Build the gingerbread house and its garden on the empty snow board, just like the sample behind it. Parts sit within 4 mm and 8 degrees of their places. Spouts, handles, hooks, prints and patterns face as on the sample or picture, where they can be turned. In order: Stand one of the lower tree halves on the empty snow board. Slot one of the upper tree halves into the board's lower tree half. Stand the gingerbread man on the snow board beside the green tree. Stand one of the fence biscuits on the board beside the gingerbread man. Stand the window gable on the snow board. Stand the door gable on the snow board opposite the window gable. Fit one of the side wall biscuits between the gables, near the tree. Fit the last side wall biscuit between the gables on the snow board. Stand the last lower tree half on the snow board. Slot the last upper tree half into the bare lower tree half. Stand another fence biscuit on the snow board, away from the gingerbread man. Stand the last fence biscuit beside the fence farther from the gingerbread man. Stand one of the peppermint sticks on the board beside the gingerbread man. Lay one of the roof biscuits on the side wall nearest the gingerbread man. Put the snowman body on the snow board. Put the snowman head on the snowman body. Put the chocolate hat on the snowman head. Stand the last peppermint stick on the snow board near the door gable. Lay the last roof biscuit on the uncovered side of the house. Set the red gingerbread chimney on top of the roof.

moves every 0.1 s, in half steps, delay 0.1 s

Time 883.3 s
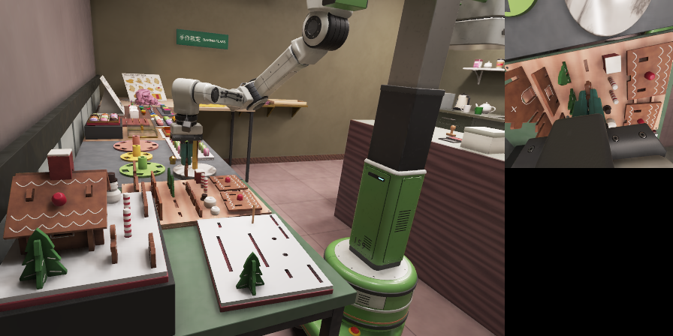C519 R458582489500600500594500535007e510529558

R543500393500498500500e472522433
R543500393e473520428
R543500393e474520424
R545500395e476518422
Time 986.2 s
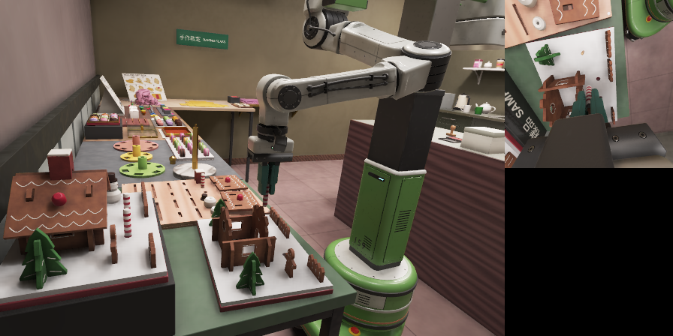C519 R519573415500600500596500529011e598495424

R549514421
R537534440498502500500
R526550461
R514560480
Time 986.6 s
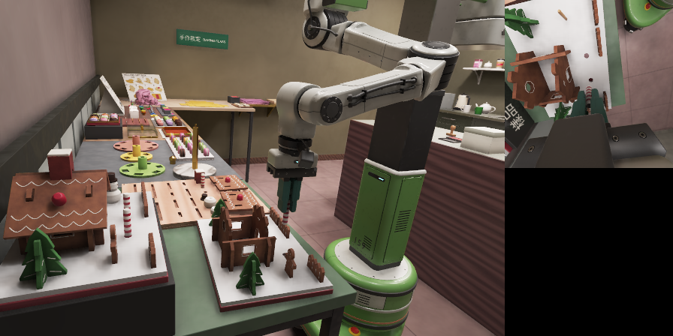C519 R529578400500600500596500528011e603496427

R508562490
R501560496
R500550498e486522501
R500530500
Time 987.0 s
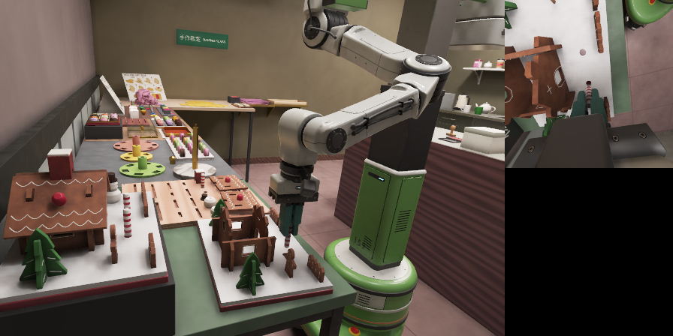C519 R530591398500600500596500528011e601502429

R500510502500500500500
hold
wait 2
R500502500
R500506500
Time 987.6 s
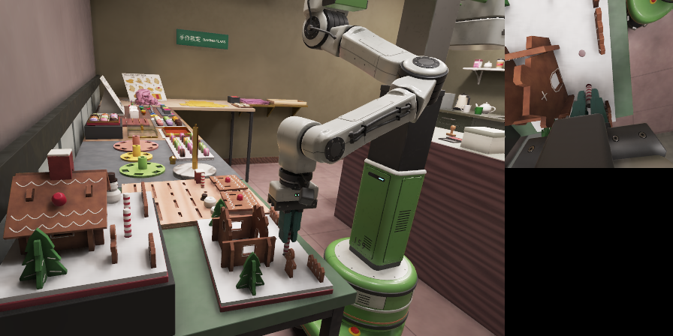C519 R530592398500600500596500528011e601503429

R500508502
R500508502
R500508500
R500508500
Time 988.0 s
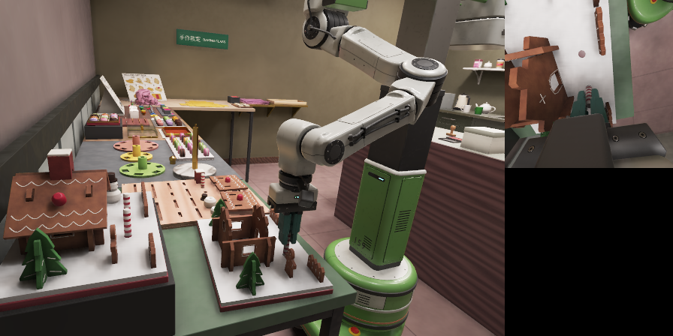C519 R530594398500600500596500528011e600504429

R500506500
R500504500
hold
hold
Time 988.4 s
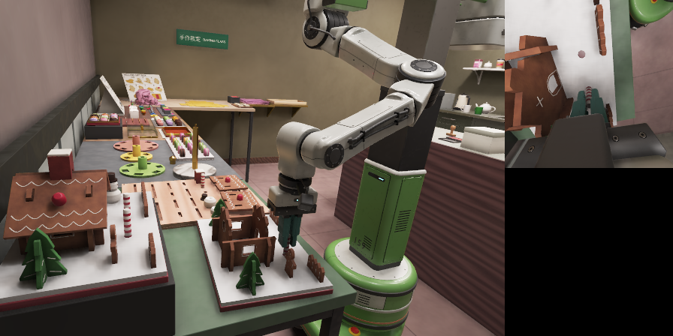C519 R530595398500600500596500528011e600504429

hold
R500500500500500500515
hold
hold
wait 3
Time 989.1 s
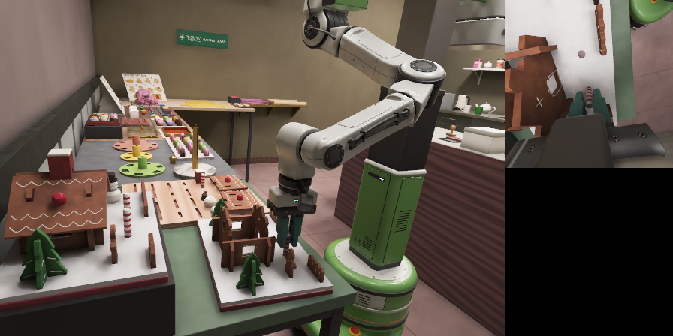C519 R530595398500600500596500528023e600505429

R500486502
R500464502
R498440509500494500500
R493426522500486500500
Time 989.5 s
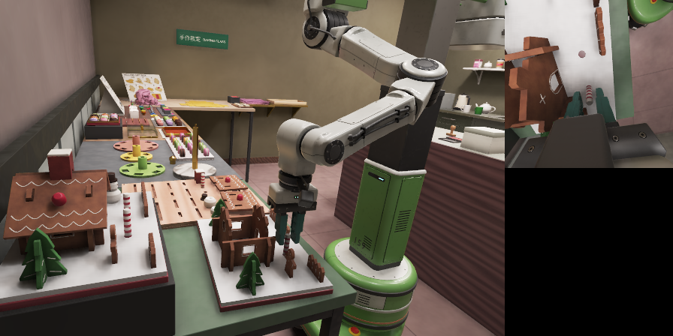C519 R530592399500600500596500528026e601503429

R484436539500476500500
R479464550500466500500
R476488557502462500506e496508501
R477498559502462500500e494512501
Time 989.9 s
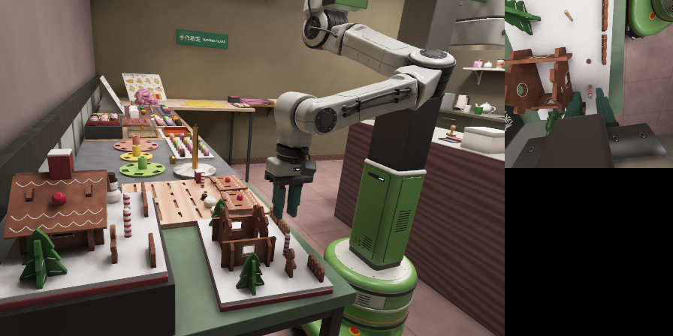C519 R527580405500600499590501543026e604498428

R477502559500462500500e492516502
R475504559500460500500
R475504559500460500500
R477504559500462500500
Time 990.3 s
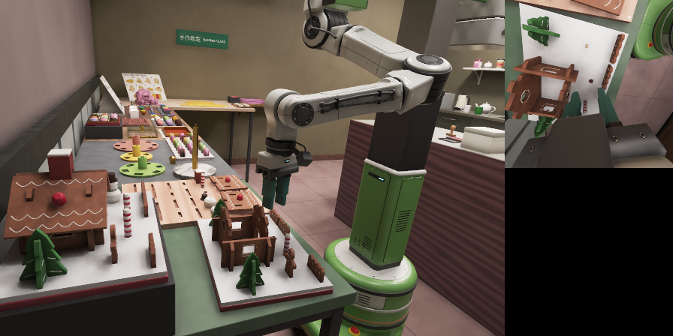C519 R522580418500600500575500567032e602502429

R477504559500462500500
R477504559502460500500
R477504559502460500500
R477504559500462500500
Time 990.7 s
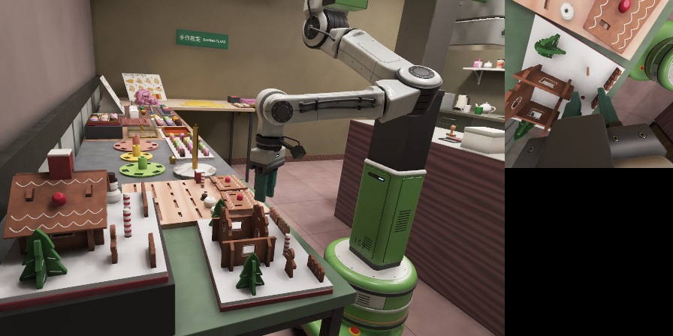C519 R517581430500600500553500585032e599509431

R477504559500462500500
R477502559500462500500
R477502559500460500500
R477504559500460500500
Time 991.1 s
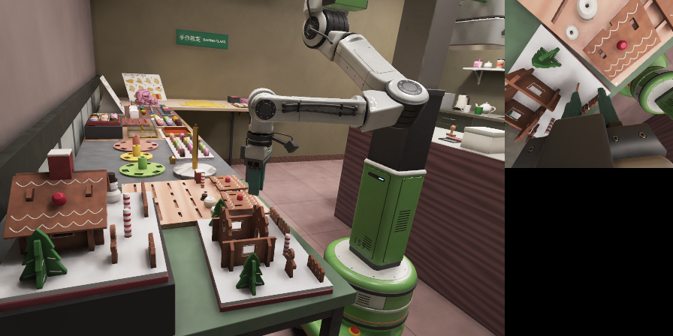C519 R512582442500600500527500596032e594517433

R477504559500462500500
R477504559500462500500
R477504559500462500500
R475508561500462500500
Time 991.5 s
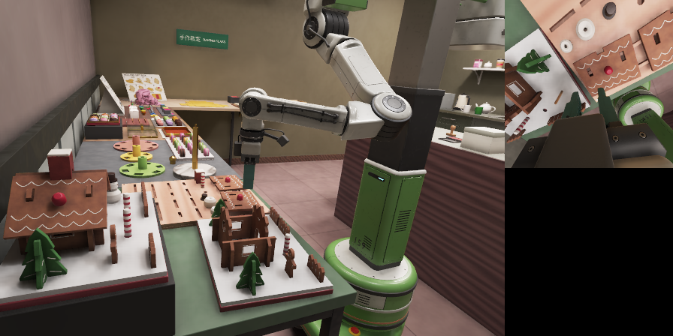C519 R507583456500600500496500600032e587529439

R479518550500468500500
R487536534502478500500
R495536515500488500500
R497520507
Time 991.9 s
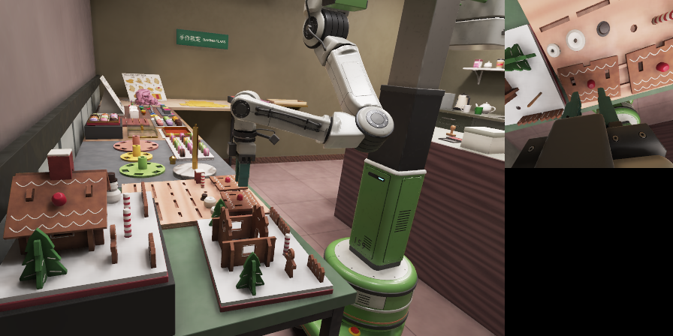C519 R503587465500600500477500597032e583535443

hold
hold
hold
R502516500
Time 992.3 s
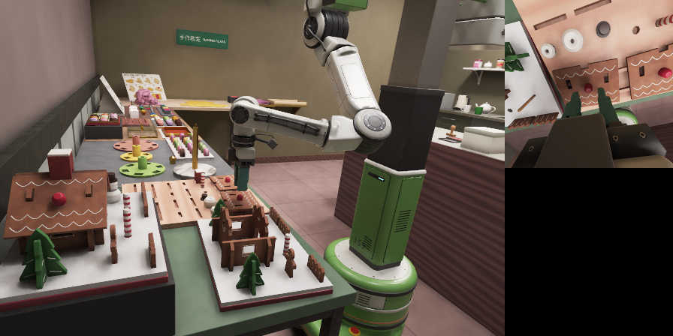C519 R503590466500600500475500597032e583536444

R501534498
R500542500
R500538500
R500524500
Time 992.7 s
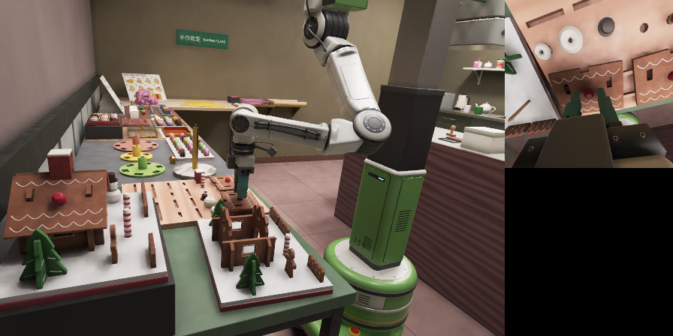C519 R503597466500600500475500597032e584537445

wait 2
R500498502500500500485
hold
R500500500
hold
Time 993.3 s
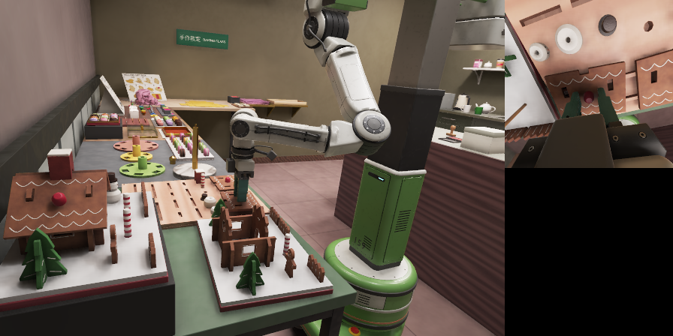C519 R503599466500600500475500597032e584538446

hold
hold
hold
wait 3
R500476500
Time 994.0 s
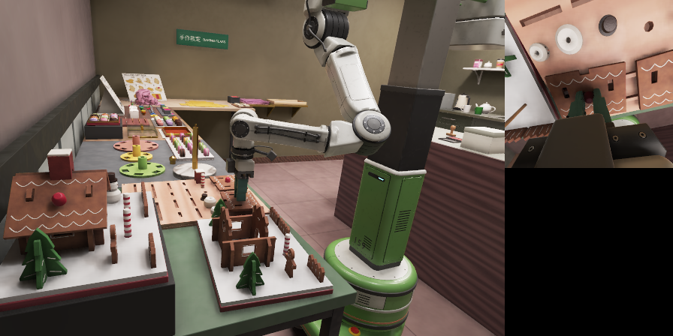C519 R503599465500600500475500597018e584538446

R500448500
R500418498502502500500
R500400492504504501500e489464462
R502400475507514503500e497440443
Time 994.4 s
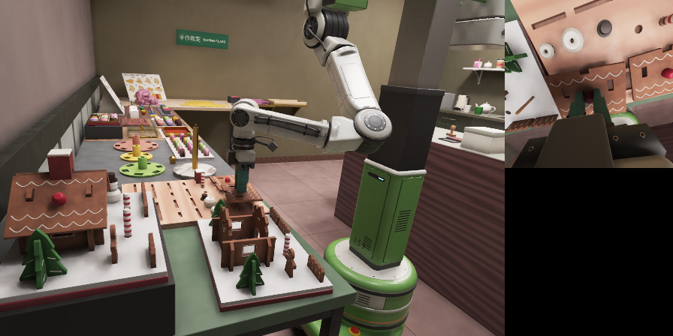C519 R503589465500600500475500597018e583536444

R505412458509524504500e507420435
R504436446514532505500e519416442
R504456439514534507500e528432463
R504474437514534507500e530454481
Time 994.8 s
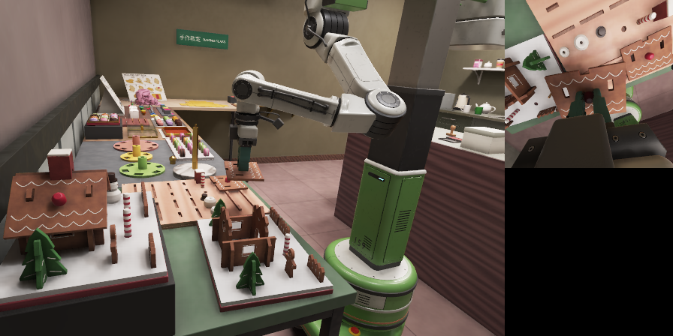C519 R504570456498600508494492599018e586518430

R504484437514534509500
R504490437515536511500
R506490437513534511500
R504490437513534511500
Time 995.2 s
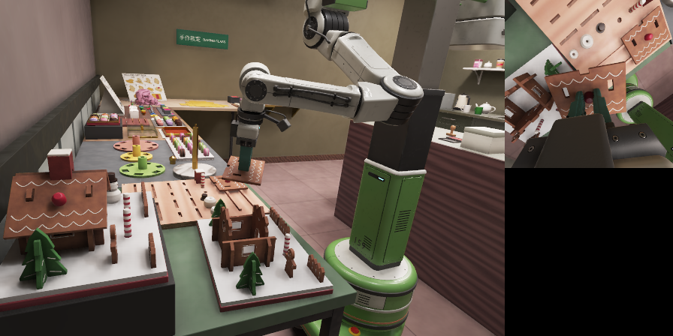C519 R504567444495598518516483597018e590513429

R504492437511534514500
R504490437511534514500
R506490439511534514500
R504490439512534516500
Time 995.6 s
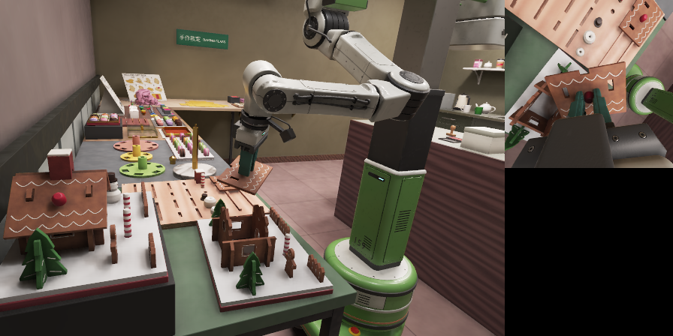C519 R505565430492595530544476587018e591510428

R504490439510534518500
R504488437510534518500
R504488437510532518500
R504490437511532520500e476484485
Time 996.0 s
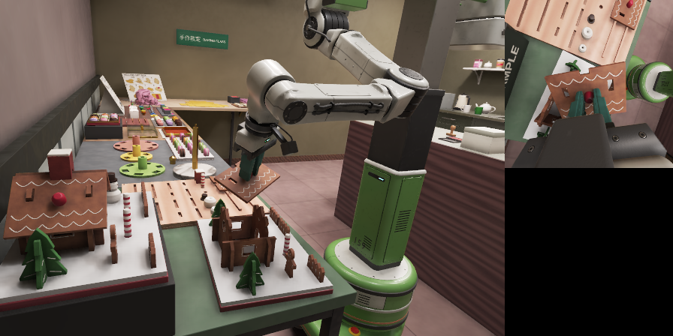C519 R506563418489591539564476573018e589509427

R504490439511532520500
R506488439509530521500
R504490439509530522500
R504498437509530522500
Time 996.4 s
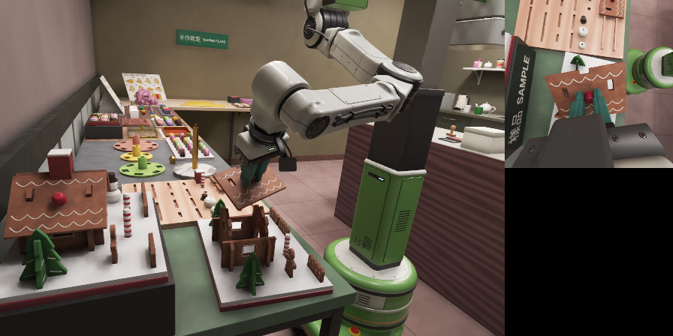C519 R507561405486586549582482555018e583506423

R504506437509530522500
R505522443507526523500
R505538450505522521500
R502554467503516514500
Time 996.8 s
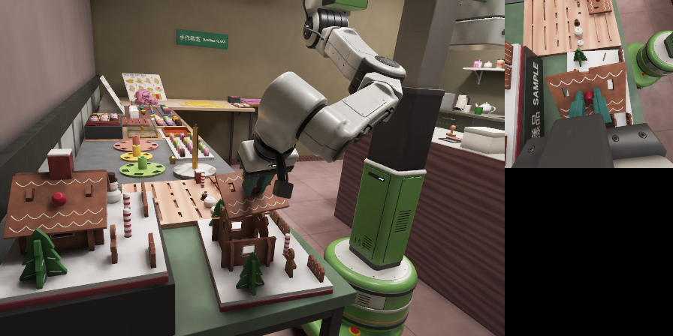C519 R508562392483579559593493536018e571505420

R501560479502510508500
R502562489501506504500
R501554496
R500532500
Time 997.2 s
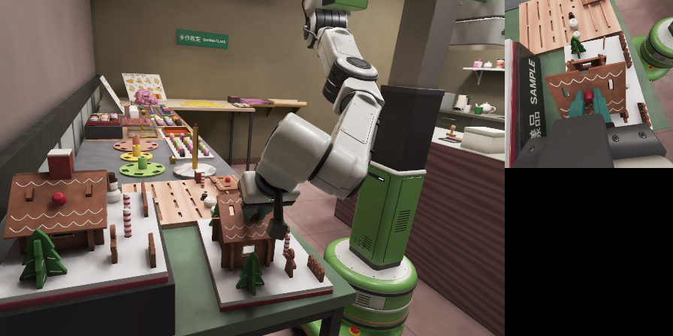C519 R509574387482576562596500527018e556507421

hold
R502500500
hold
hold
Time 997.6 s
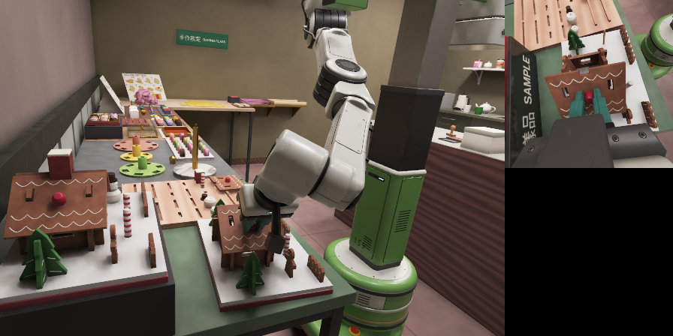C519 R509578387482577562596500527018e553508421

R500500500
R499504502500498500500
R497506505
R499506506
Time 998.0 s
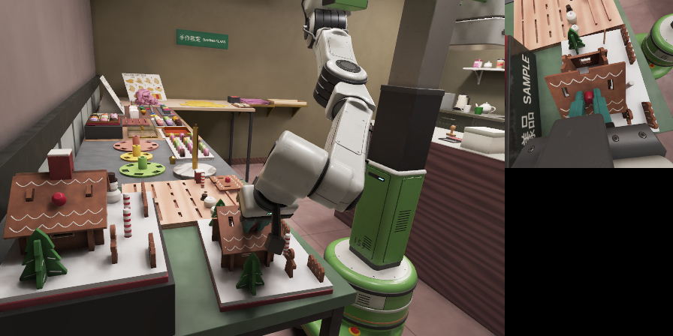C519 R509579387482577562596500528018e553508422

R499506506
R499506506
R497506507
R497506507
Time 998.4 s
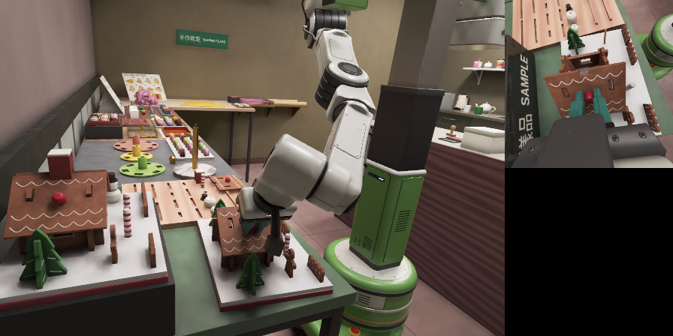C519 R508580388482577562596500528018e554509422

R499504504
R501502504
R500500502
hold
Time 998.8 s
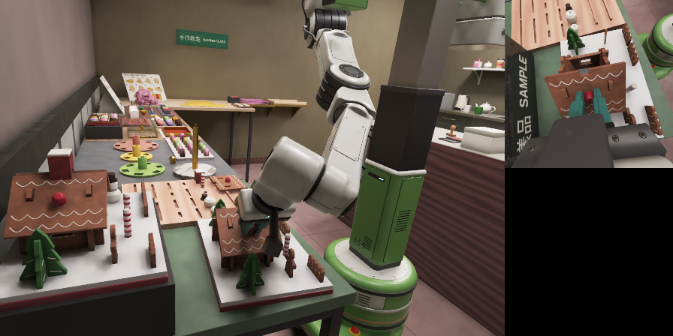C519 R508581389482577562596500528018e555510422

R500500500
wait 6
R500500502500500500514
hold
R500500500
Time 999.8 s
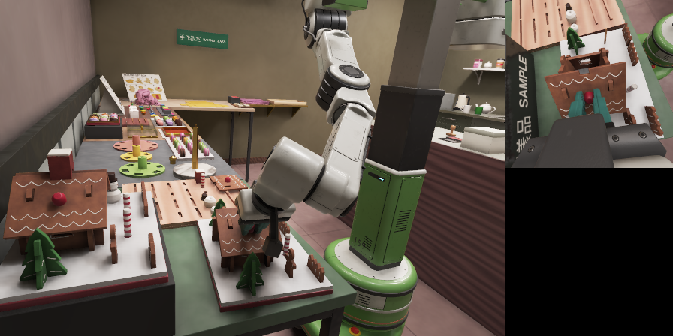C519 R508581389482577562596500528018e555510422

hold
R500500500
hold
R503490493
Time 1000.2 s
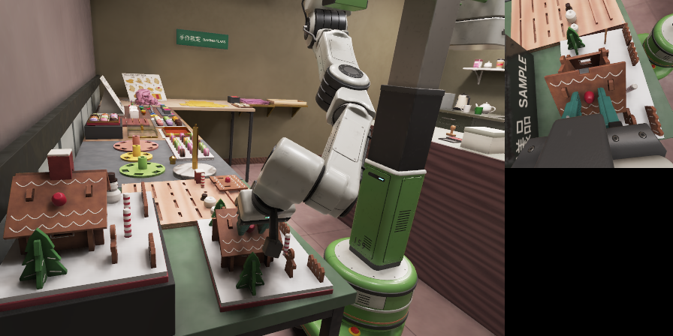C519 R508582389482577562596500528032e555510422

R506472480
R503446479
R499422494498498499500e554470485
R494424518493496496500e588478488
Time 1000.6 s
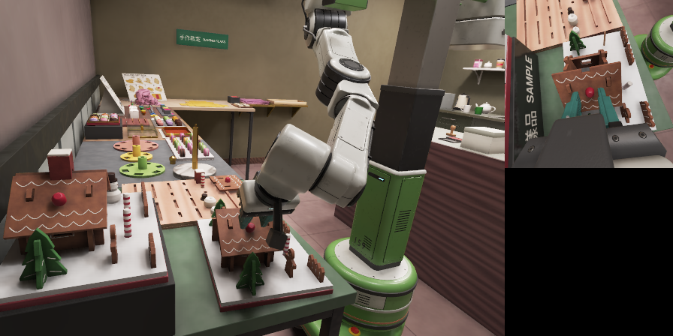C519 R508571386482577561596500528032e558506420

R486454544490494492500
R476482563488492491513
R471502577483490488500
R469518585478488487500
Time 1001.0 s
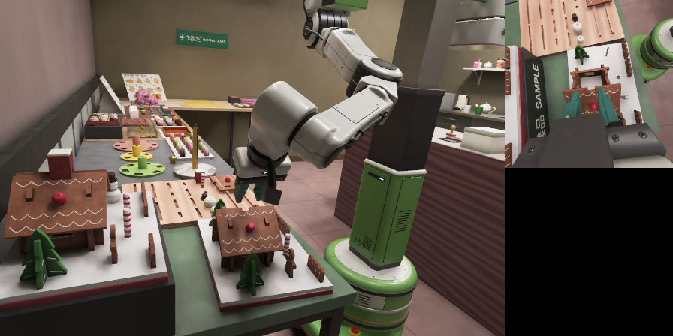C519 R505566396484583554594497533032e571506421

R465528595478488487500e537524518
R463530597478486487500e524518513
R463530597478486487500e508514508
R463530595477486489500
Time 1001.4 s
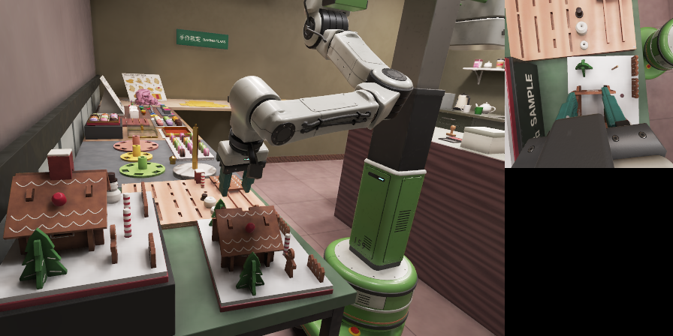C519 R498571415489592538590493543045e580510424

R463528595477486489500
R463528595477486489500
R463528595477484489500
R465528595477484489500
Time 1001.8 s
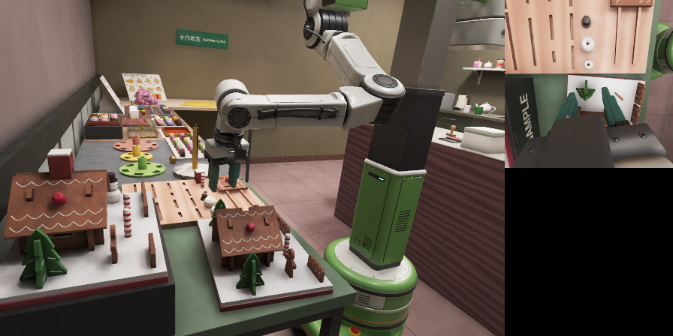C519 R490578435494598520585494552045e577514426

R466530592477484491500e433514501
R466532590475484491500
R473538570482488494500
R483546541489494496500
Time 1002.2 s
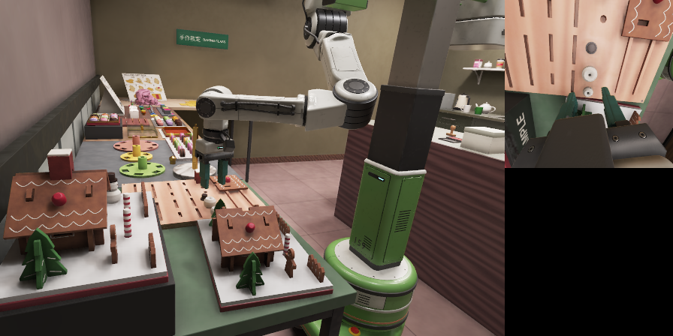C519 R482586455499600502578499563045e560519427

R495538514
R499518506
hold
hold
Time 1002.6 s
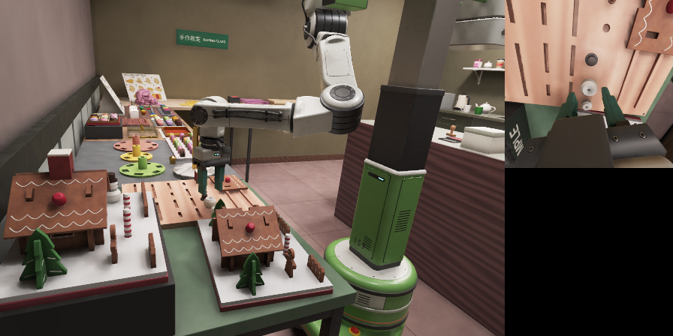C519 R481591457500600500577500564045e558521428

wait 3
R500498498
hold
hold
R500502500
R500512500
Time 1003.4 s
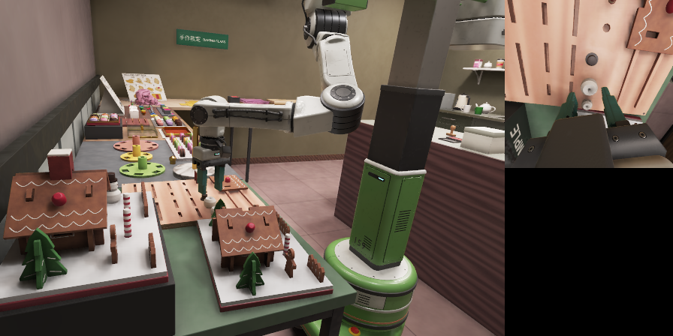C519 R481590457500600500577500564045e558521428

R500524500
R500534500
R500538502
R500536502
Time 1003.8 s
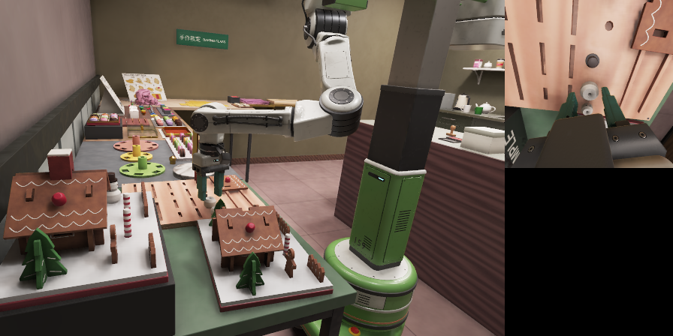C519 R481596457500600500577500564045e558523430

R502530500
R500518500
hold
R500500500
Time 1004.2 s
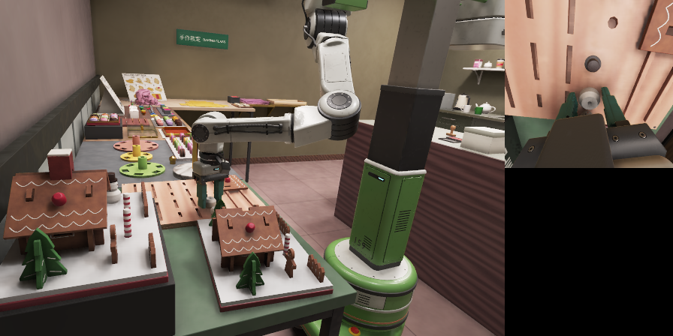C519 R481601457500600500577500564045e558526431

R500498500500500500487
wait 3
R502500500
hold
hold
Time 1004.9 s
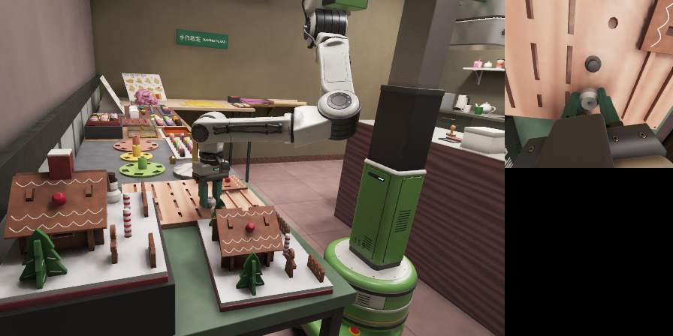C519 R481601457500600500577500564034e558526431

hold
R503480497500498500500
R510458491
R533446474500494500500
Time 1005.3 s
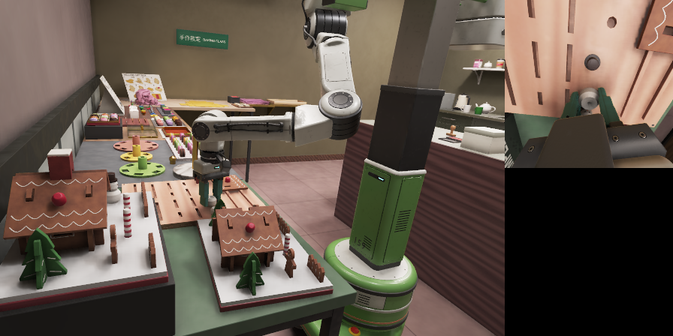C519 R482599457500600500577500564034e558525431

R558448458500488500500
R574450446500486500500
R577452443500486500500
R579454441500484500500
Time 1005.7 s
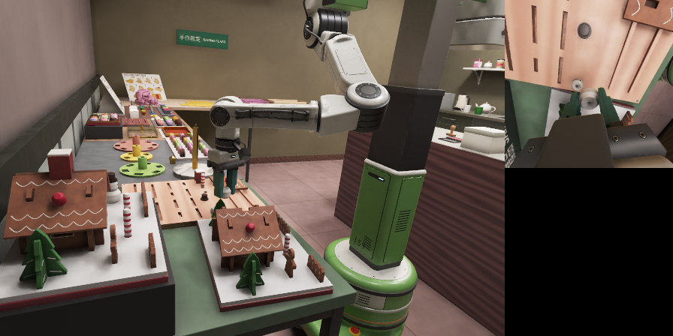C519 R496587446500600500571501571034e576517427

R577458441500484500500
R570470447501486498500
R559488455501490498500
R537514473500494500500
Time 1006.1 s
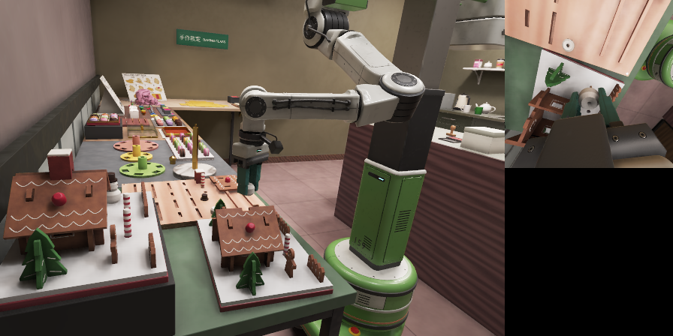C519 R510580435500600500563500578034e592511429

R516532488
R503528497
R500512500
hold
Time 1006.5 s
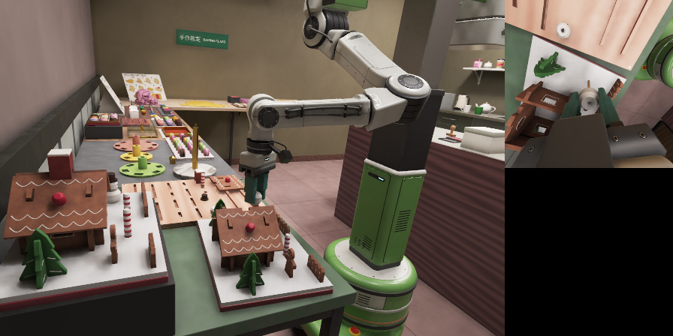C519 R513585433500600500562500578034e594513431

hold
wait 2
R499504502500496500500
R499508502
R499510502500496500500
